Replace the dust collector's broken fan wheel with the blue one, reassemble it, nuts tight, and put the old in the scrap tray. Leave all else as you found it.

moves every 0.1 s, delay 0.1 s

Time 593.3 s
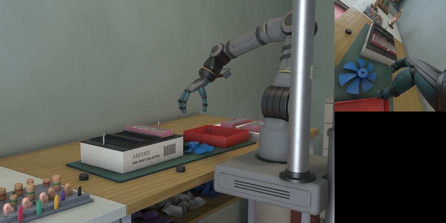C509 R523561647500600500405500469063t512502605i518577605m504577606e603492607

R439491451500475501500
R439491451499475501500
R439492451499475500500
R441494453500476500500
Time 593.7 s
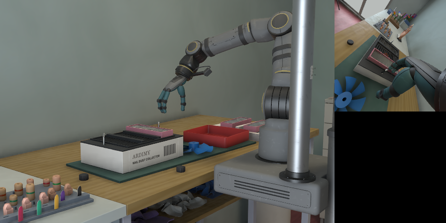C509 R505559632500600500416500445063t512502605i518577605m504577606e593493613

R448504458500479500500
R458513466500483501500
R472521477500489501500
R485523487
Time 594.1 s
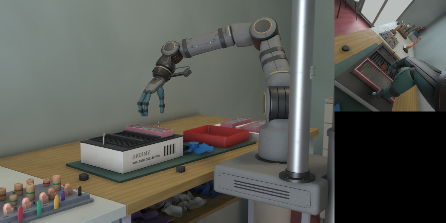C509 R489560620500600500430500428063t512502605i518577605m504577606e580497619

R493517494
R498510498500499500500
hold
hold
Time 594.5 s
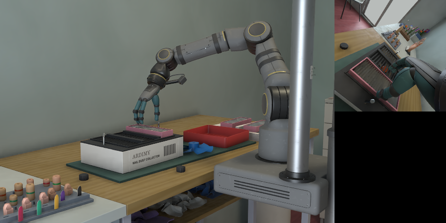C509 R486565618500600500433500426063t512502605i518577605m504577606e576500622

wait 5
R501500501
hold
hold
hold
R501504501
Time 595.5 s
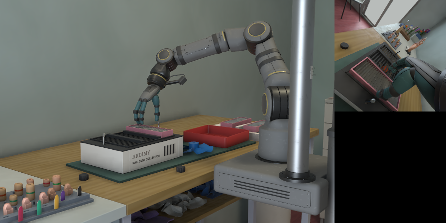C509 R486565618500600500433500426063t512502605i518577605m504577606e576500622

R501510501
R501515502
R501517501
R501516501
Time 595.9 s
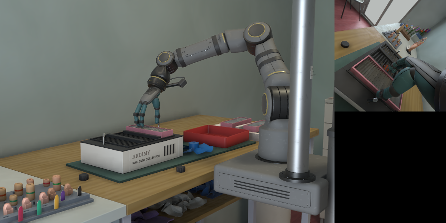C509 R487568618500600500433500426062t512502605i518577605m504577606e576501622

R501513501
Rt500499500
hold
hold
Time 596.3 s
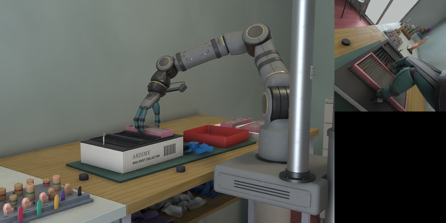C509 R487571618500600500433500426061t513504605i518577605m504577606e575502623

Rt500497499
hold
Rt500496499
hold
Rt499501500i500497500m500497500
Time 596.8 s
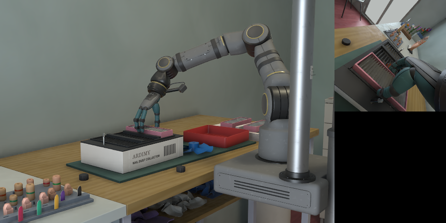C509 R487572618500600500433500426060t513505604i518577605m504577606e575502623

Rt499504500i500495500m500495500
Rt500505500
Rt500499500i500495500m500495500
Rt500503500i500498500m500499500
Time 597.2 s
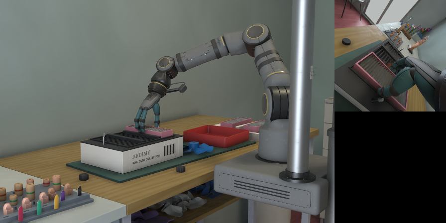C509 R487572618500600500433500426053t513507605i518573605m504573606e575502623

Rt500509499i499494500m500497499
Rt500517498i499491500m500496499
Rt500517498i499490500m500495499
Rt500517498i500487499m500493499
hold
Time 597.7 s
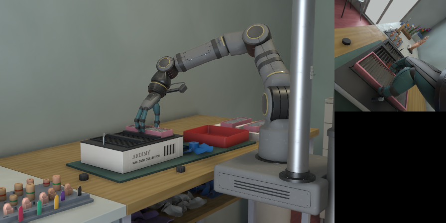C509 R487572618500600500433500426051t513509604i517573605m504573605e575502624

hold
R500493500
R500485500
R500473501
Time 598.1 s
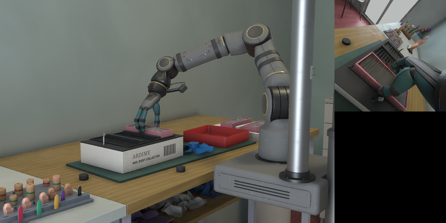C509 R487571618500600500433500426051t513509604i518572605m504573605e575502624

R501463501
R507459505500502500500
R517461510500506500500e520486487
R532472520500511500500
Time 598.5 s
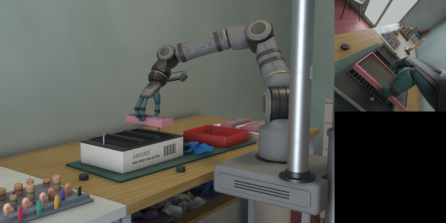C509 R488561619500600500432500426051t513509604i518572605m504573605e577499621

R547484528500517500500
R558496536500521500500
R564503539499523500500
R567508540499524500500
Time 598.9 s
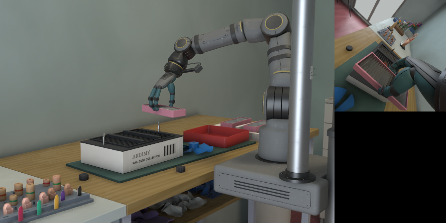C509 R501556627499600500421500439051t513509604i518572605m504573605e588494615

R568509541499524499500
R569510542500525499500
R568509542500525499500
R568509542500525499500
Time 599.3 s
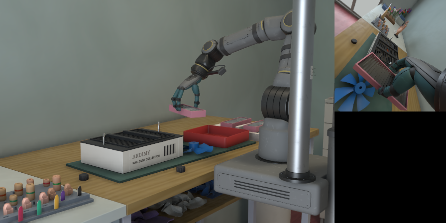C509 R522558639499600500408499461051t513509604i518572605m504573605e602491606

R568509542500525499500
R569509542500525499500
R569509542500524499500
R568509541500524500500
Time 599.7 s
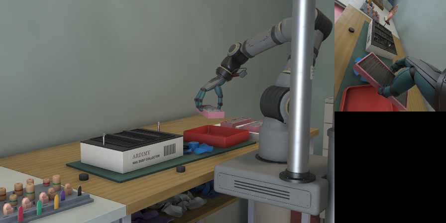C509 R542561652500600500401500486051t513509604i518572605m504573605e611492599

R568509541500524500500
R568509541500525500500
R568509542500525499500
R568509542500525499500
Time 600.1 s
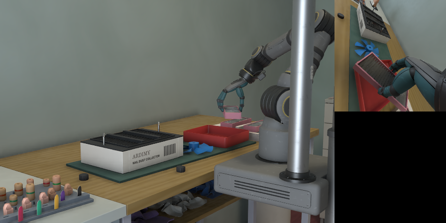C509 R563564664499600500401499512051t513509604i518572605m504573605e617493595

R568509542500525499500
R568509541500525499500
R568509541500525499500
R567510541500525499500
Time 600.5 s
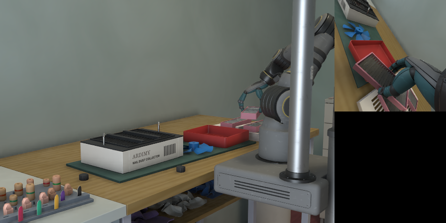C509 R584567676499600500407500537051t513509604i518572605m504573605e621496595

R565513540500524499500
R557521535500521499500
R545529528501517499500
R529536519
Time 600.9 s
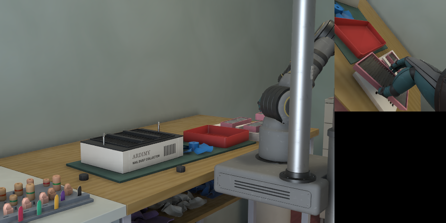C509 R603571687500600499419500558051t513509604i518572605m504573605e625501599

R515537510501506500500
R506532505t502517498
R501524502
R500514501
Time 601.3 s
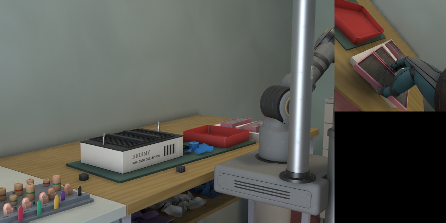C509 R609582691499600500423500564051t513509604i518572605m504573605e628506603

R499507500
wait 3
Rt500509500i500494500m500497500
R499501500500501500500t501500500i500500501m500499500
Rt500499500i500501500m500501500
R499501500500500500500t500499500i500501500m500502500
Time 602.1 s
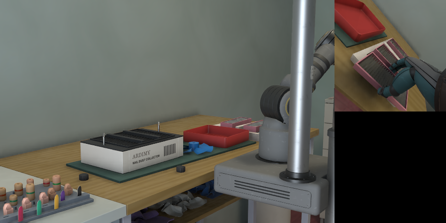C509 R609584691500600500423500564052t513508605i518573605m504573605e629508604

Rt500498500i500502500m500503500
R499499500t500498500i500503500m500503500
R499494500t500496500i500504500m500505500
R499488500t500497500i500502500
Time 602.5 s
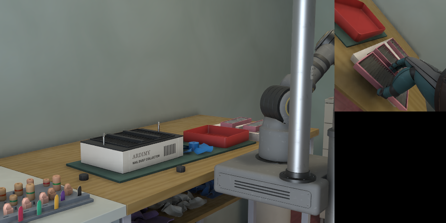C509 R609584691500600500423499564057t513506605i518575606m504576605e629508604

R500485500t500497500m500501500
R500485501m500498500
hold
Ri500499500
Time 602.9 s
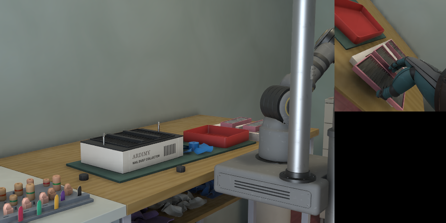C509 R609581691500600500423499564063t513502605i518577606m504578605e628506603

Rt499500500
R499499500
hold
hold
hold
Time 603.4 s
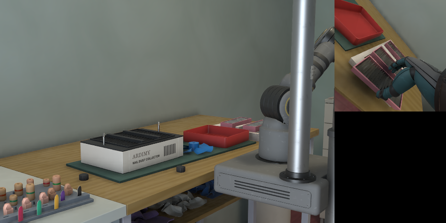C509 R609579691500600500423500564062t513502605i518576606m504577605e628506603

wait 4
Ri499501500m500499500
Rt500497500i498504500m500488497
Rt500492500i497508500m500473486
Rt500489499i496510498m501464467
R499500500t501491499i497508498m501473463
Rt500495499m501487473
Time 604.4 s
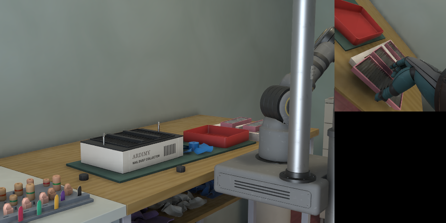C509 R609579691500600500423499564060t512495605i515585605m504549590e628506603

hold
Rm501499495
hold
R498495500t500505501i499495501m500500499
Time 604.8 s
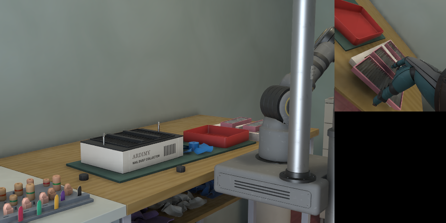C509 R609579691500600500423499564060t513490603i513589604m505536563e628505603

R497487499500499500500t500509499i499489498
R489479493500496500500t500511495i500488494
R476474485500492500500t500513488i500489489
R461476475500488499500t500511488i500491488
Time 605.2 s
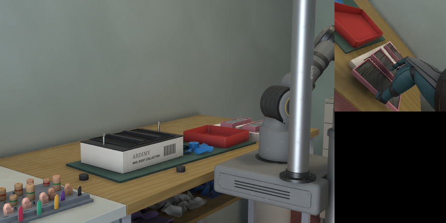C509 R608576690500600500422499563042t513501601i513575601m505536562e627504602

R448481466499484500500t500509492i500493493
R440488460499482500500t500509499i501492499m500500499
R435492457499480500500t500499500i500500499m500501500e487483482
R434494455499479500500t500503498i500498498m501500500
